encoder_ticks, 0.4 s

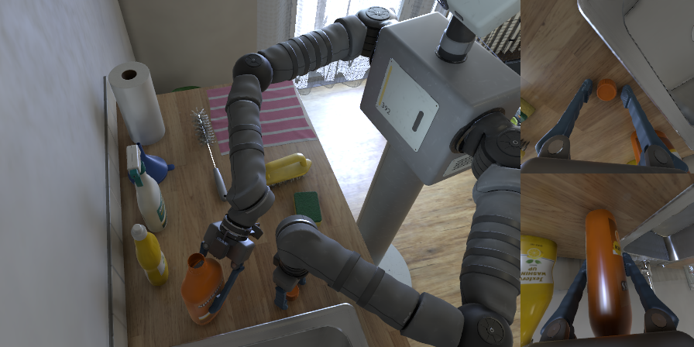R joints 90 1 -98 72 -140 61 -140, 699 168 993, 62 34 -71, -49 87 -1, 57. L joints 78 47 -80 107 -135 114 140, 505 217 930, 0 0 -100, 88 47 0, 60. Camera 720 510 1866, -25 -54 -80, -91 41 0
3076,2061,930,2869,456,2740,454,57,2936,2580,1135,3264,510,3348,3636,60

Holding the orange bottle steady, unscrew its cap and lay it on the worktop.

3075,2064,932,2873,451,2737,460,95,2936,2580,1135,3264,510,3349,3636,60
